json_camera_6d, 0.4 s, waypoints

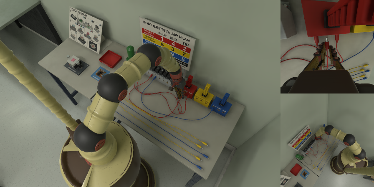R 302 18 1409, 31 63 71, 75 31 -59, 12. Base. Camera 2135, -9 -52 -85
{"arm": {"position": [0.302, 0.018, 1.409], "rotation": [0.592, -0.712, 0.377, 0.745, 0.306, -0.593], "gripper": 0.012}, "base": [0.000, 0.000, 0.000]}

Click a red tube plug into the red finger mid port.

{"arm": {"position": [0.308, 0.013, 1.411], "rotation": [0.593, -0.713, 0.374, 0.747, 0.313, -0.587], "gripper": 0.000}, "base": [0.000, 0.000, 0.000]}
